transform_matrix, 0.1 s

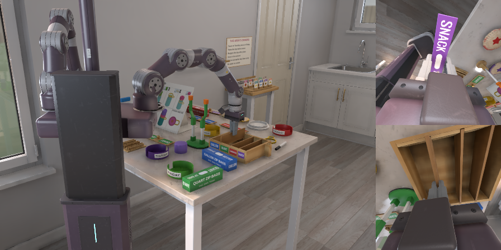R 363 -592 975, 0 0 -100, -72 -69 0, 5. L 354 209 1071, -1 0 -100, 86 -51 -1, 33. Base. Camera -1260 -354 1555, 95 0 -32, 0 -100 0
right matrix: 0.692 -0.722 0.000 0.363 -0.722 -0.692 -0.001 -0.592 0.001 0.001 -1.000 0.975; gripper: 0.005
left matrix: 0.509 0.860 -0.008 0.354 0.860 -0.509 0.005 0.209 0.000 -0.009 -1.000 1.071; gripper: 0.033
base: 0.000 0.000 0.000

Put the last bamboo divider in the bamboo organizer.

right matrix: 0.692 -0.722 0.002 0.363 -0.722 -0.692 -0.003 -0.593 0.003 0.001 -1.000 0.953; gripper: 0.000
left matrix: 0.510 0.860 -0.007 0.354 0.860 -0.510 0.004 0.209 0.000 -0.008 -1.000 1.071; gripper: 0.030
